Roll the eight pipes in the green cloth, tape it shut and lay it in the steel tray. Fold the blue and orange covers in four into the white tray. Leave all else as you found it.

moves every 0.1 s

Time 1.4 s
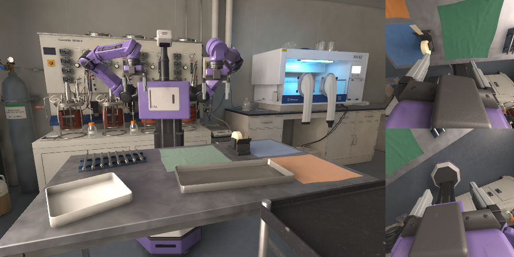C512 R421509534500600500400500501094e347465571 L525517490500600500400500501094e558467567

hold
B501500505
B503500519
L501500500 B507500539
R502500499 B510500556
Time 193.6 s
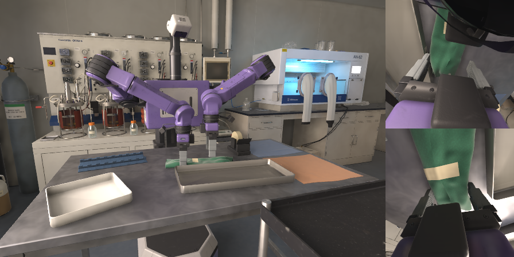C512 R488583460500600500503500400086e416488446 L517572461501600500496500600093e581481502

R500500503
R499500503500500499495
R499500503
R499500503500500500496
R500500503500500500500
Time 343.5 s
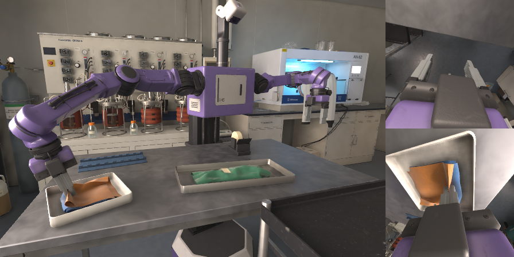C512 R412578384521596515422526443003e436497446 L650547504500600500472500596080e660492587

hold
hold
hold
R498500500499500501510
R497499499498500502522
R495498498497500504500
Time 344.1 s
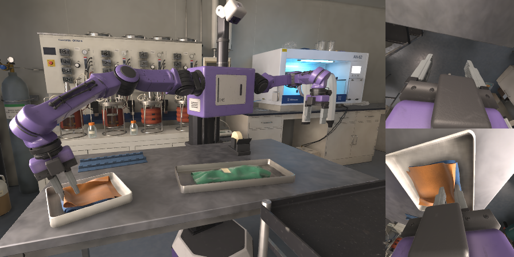C512 R411578384520597515422525443025e435497447 L650547504500600500472500596080e660492587

R495497498497500505503
R494495502497500505500e480514524
R495493499496500506504e477536532
R499489495494500507500e480548531
R501484494494500508507
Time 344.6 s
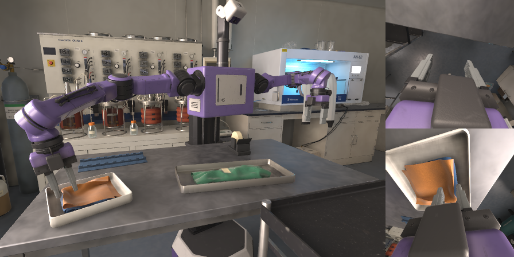C512 R409575383513599509421516441032e427506457 L650547504500600500472500596080e660492587

R503477498495500508500
R504472504496500507508
R506468507496500506500
R507466509496501505503
R507469508497501504500
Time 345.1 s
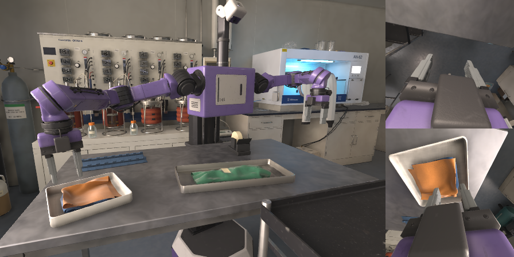C512 R412564384503600502419504441050e424515465 L650547504500600500472500596080e660492587

R506475506498500503500
R505484504
R503492502
hold
hold
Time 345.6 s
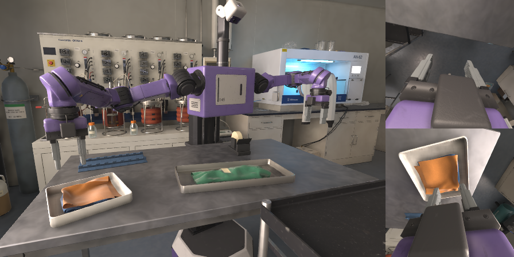C512 R413557386500600500419500441050e423515468 L650547504500600500472500596080e660492587

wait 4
R501500500
hold
hold
hold
R502495506500501501505
R504488511500502501514
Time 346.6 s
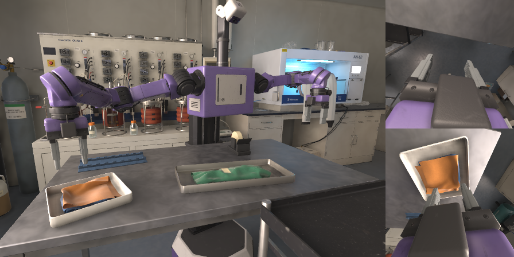C512 R414556386500600500419500441055e423515468 L650547504500600500472500596080e660492587

R506479520500502500500
R508473526500503500507
R510471531500503500500
R511472533500504500505
R512475535500504500500e489492529
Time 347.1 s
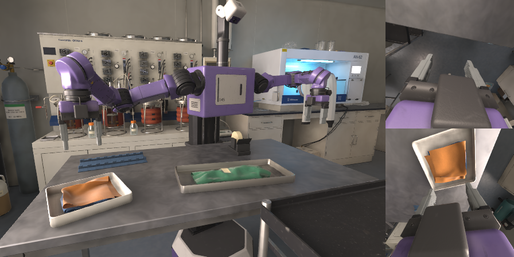C512 R418545398500600499416499445076e420517477 L650547504500600500472500596080e660492587

R512478537501504500504e488487533
R513480539501504500500e488482536
R514480540501504500504e490481536
R515480540501504499500e492481537
R514481539501504499500e494480536
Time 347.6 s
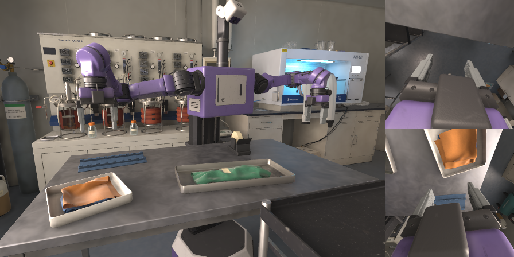C512 R423536414499600499413499451084e416511492 L650547504500600500472500596080e660492587

R512484533501504499500e497485529
R509488526e498487524
R506493515501502500500e499492514
R503498507e500497505
Re500499500
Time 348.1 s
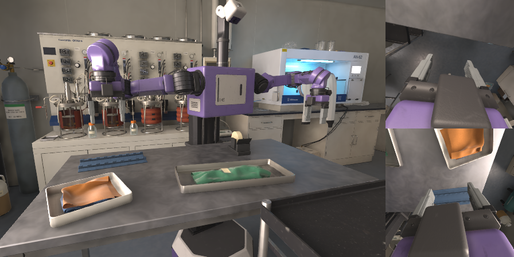C512 R427532423499600500411499454084e415507501 L650547504500600500472500596080e660492587

hold
hold
hold
hold
hold
